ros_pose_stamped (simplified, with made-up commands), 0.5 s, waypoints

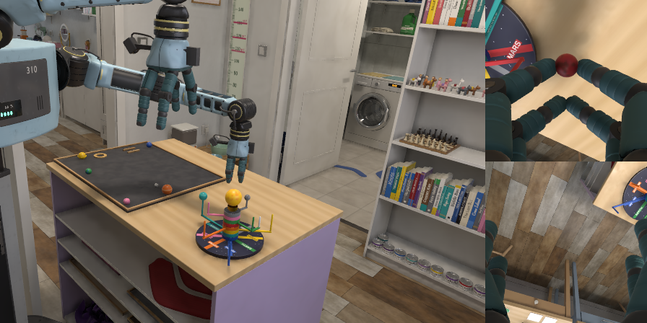R 563 -93 1218, 0 0 -100, 0 100 0, 112, tips 19 -66 131, 19 66 131, -19 66 131, -19 -66 131. L 569 362 914, -1 0 -100, -18 98 0, 14, tips 18 15 130, 19 -15 130, -19 -6 128, -19 7 128. Base. Camera 889 -736 1400, -25 90 -35, 95 30 9
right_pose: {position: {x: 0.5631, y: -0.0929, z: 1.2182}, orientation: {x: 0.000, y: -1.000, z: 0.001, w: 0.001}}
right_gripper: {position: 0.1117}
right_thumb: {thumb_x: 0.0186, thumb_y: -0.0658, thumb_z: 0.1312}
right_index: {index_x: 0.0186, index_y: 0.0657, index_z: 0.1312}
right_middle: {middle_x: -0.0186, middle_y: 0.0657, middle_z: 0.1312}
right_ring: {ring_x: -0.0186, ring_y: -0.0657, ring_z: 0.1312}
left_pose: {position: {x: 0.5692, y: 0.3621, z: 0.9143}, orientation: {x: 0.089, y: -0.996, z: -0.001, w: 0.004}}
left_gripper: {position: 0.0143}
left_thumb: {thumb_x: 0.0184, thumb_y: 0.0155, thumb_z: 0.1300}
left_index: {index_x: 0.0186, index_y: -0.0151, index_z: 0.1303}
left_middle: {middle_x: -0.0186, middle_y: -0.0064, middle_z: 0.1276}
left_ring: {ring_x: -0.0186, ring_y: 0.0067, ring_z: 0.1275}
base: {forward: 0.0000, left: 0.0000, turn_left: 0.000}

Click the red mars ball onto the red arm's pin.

right_pose: {position: {x: 0.5633, y: -0.0936, z: 1.2180}, orientation: {x: 0.000, y: -1.000, z: 0.001, w: 0.001}}
left_pose: {position: {x: 0.6030, y: 0.3177, z: 0.9268}, orientation: {x: 0.291, y: -0.957, z: -0.002, w: 0.002}}
left_gripper: {position: 0.0000}
left_thumb: {thumb_x: 0.0184, thumb_y: 0.0084, thumb_z: 0.1278}
left_index: {index_x: 0.0186, index_y: -0.0035, index_z: 0.1261}
left_middle: {middle_x: -0.0186, middle_y: -0.0030, middle_z: 0.1255}
left_ring: {ring_x: -0.0186, ring_y: 0.0031, ring_z: 0.1257}
base: {forward: -0.0001, left: 0.0000, turn_left: 0.000}
